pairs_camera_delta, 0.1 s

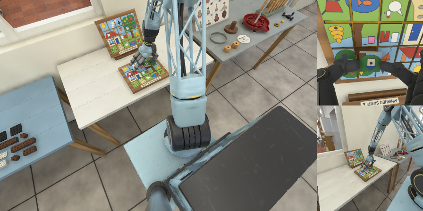R -89 -316 1011, -15 43 89, -86 38 -33, 39, tips 0 -33 158, 30 112 167, 0 30 160, -30 112 166. Camera 804, 0 -46 -89

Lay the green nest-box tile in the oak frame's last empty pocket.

position x=+5 y=-3 z=+2 rotation rx=+0.2 ry=-1.3 rz=-1.7 grip=-15 thumb thumb_x=+0 thumb_y=+2 thumb_z=-1 index index_x=+0 index_y=+0 index_z=+0 middle middle_x=+0 middle_y=-3 middle_z=-1 ring ring_x=+0 ring_y=+0 ring_z=+0
